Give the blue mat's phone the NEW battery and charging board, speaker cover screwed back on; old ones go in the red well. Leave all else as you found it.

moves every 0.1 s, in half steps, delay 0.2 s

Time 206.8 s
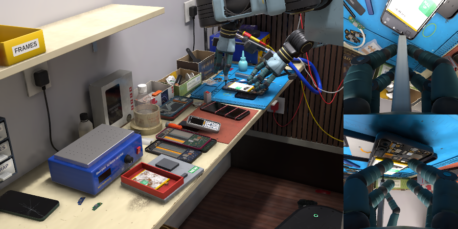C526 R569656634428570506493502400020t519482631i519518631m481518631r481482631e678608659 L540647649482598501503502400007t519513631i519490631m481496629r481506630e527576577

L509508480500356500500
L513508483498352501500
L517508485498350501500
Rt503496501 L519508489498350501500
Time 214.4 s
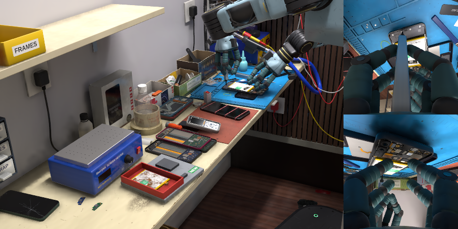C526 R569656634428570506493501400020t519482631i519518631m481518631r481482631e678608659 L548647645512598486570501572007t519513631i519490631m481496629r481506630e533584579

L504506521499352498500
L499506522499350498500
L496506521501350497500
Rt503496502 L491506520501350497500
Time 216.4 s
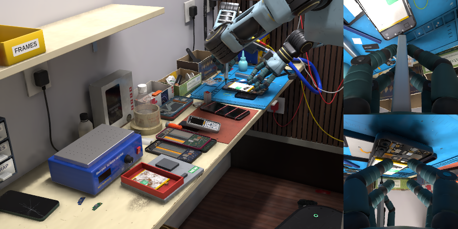C526 R569656634428570506493501400020t519482631i519518631m481518631r481482631e678608660 L544645654494598518409501459007t519513631i519490631m481496629r481506630e534598569

Rt503497502 L522500494500652500500
L519496489502654499500
L517498485501654497500
L513500483499654498500
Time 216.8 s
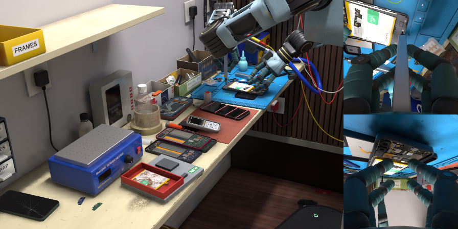C526 R569656634428570506493501400020t519482631i519518631m481518631r481482631e678608660 L548645653509598516409501542007t519513631i519490631m481496629r481506630e531594568

L509500480500652500500
L504500479500652500500
Rt503496502 L497500476500652500500e510478529
L493500476500654500500e513478529
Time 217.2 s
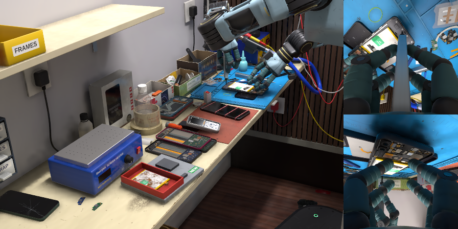C526 R569656634429570506493501400020t519482631i519518631m481518631r481482631e678608659 L550645649518598503474502597007t519513631i519490631m481496629r481506630e530589572

L489500478500654500500e512478528
Rt503495502 L484500482500654500500e510476529
L480500486500654500500
Ri500500501 L478502490500654500500
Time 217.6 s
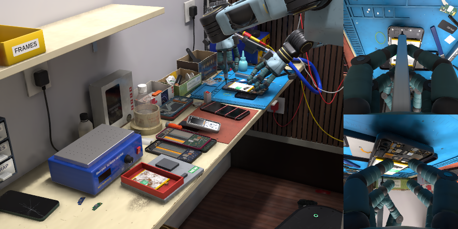C526 R569656634429570506493502400020t519482631i519518631m481518631r481482631e678608659 L549645645514598488558502581007t519513631i519490631m481496629r481506630e532586577

L475502494500652500500
L474500499498652501500
L475500506498652501500
L478498511498654501500
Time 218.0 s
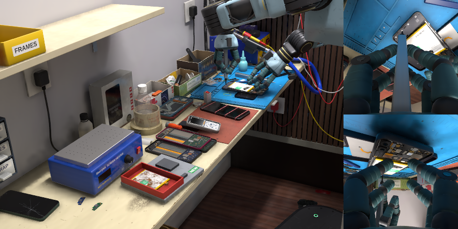C526 R569656634428570506493501400020t519482631i519518631m481518631r481482631e678608659 L545645644500598482600502507007t519513631i519490631m481496629r481506630e532582580

L482500513500654500500
L485500518500652500500
L489500521499652498500
L495500522498644501500e482488485
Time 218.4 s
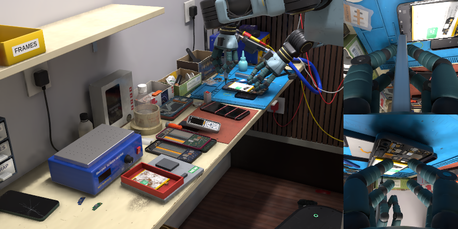C526 R569656634428570506493501400020t519482631i519518631m481518631r481482631e678608659 L541645646485598489569502427007t519513631i519490631m481496629r481506630e531578580

Ri500501500 L498504515498604501500
L498508508500558500500
L498512501
Rt503495501 L499514498
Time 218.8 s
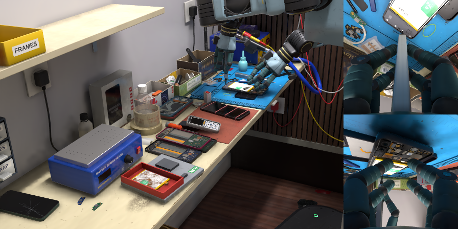C526 R569656634428570506493501400020t519482631i519518631m481518631r481482631e678608660 L540645650480598501502502400007t519513631i519490631m481496629r481506630e528575578

L499512498
hold
hold
Rt503496502 L498508497498476501500
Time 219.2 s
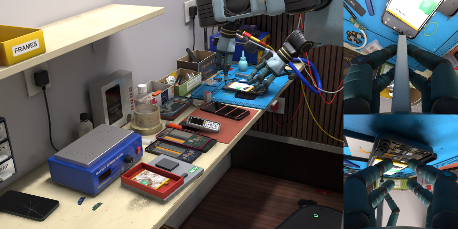C526 R569656634428570506493501400020t519481631i519518631m481518631r481482631e678608659 L540647650481598503496502400007t519513631i519490631m481496629r481506630e527576577

L498508492498448501500
L501508486498410501500
L503508482500380500500
Rt503496502 L506508480500362500500
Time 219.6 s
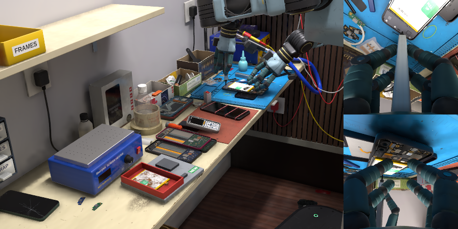C526 R569656634428570506493501400020t519482631i519518631m481518631r481482631e678608659 L540647649481598499513502401007t519513631i519490631m481496629r481506630e528576578

L511508479500354500500
L514508484498352501500
Ri500502501 L519506489498350501500
Rt503496502 L519506493497350499500
